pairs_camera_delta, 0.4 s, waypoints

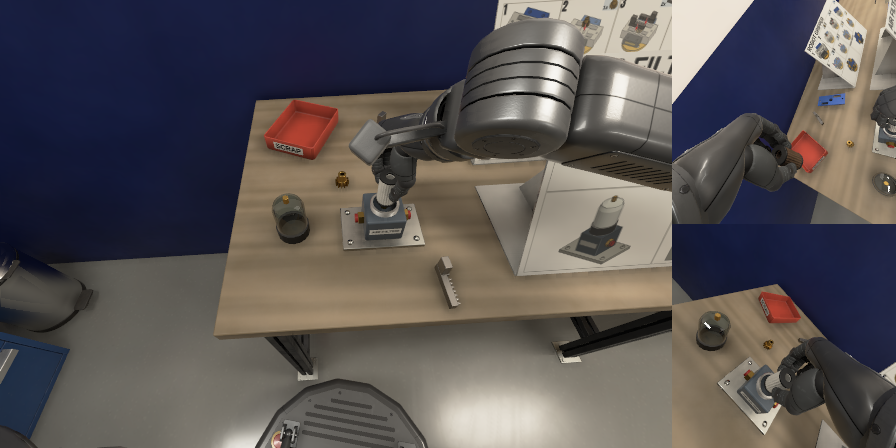R 78 -58 413, 1 56 83, -34 -78 53, 21, tips 15 28 124, 20 65 125, 4 64 125, -12 59 122, -28 61 109. L -123 -292 293, 2 57 82, -63 65 -43, 21, tips 15 -29 124, 22 -64 125, 4 -65 125, -13 -58 121, -28 -59 110. Base. Head 9 45. Camera 1244, -3 -57 -82

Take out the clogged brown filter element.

R: position x=+1 y=+6 z=+10 grip=-15 thumb thumb_x=+3 thumb_y=+26 thumb_z=-9 index index_x=+0 index_y=-21 index_z=-8 middle middle_x=+0 middle_y=-6 middle_z=-2 ring ring_x=+0 ring_y=+0 ring_z=+0 little little_x=+0 little_y=+0 little_z=+0 | L: position x=+0 y=+0 z=+0 grip=-15 thumb thumb_x=+2 thumb_y=-27 thumb_z=-10 index index_x=-2 index_y=+19 index_z=-7 middle middle_x=+1 middle_y=+11 middle_z=-4 ring ring_x=+0 ring_y=-1 ring_z=+0 little little_x=+0 little_y=+0 little_z=+0 | base forward=+0 left=+0 turn_left=+0.0
